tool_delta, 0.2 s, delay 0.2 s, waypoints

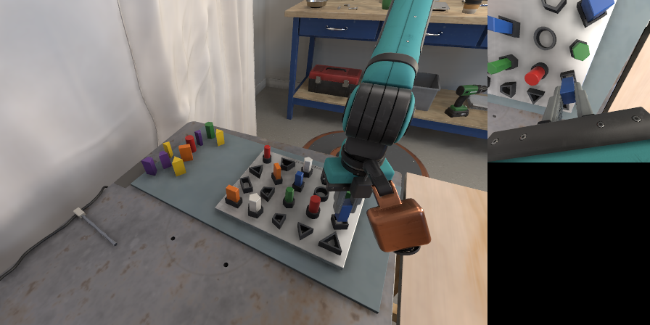R 191 426 334, -1 100 0, 100 1 -2, 20. Camera 1244, -4 65 75, 100 6 0

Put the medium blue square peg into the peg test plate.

R501498510500500499480
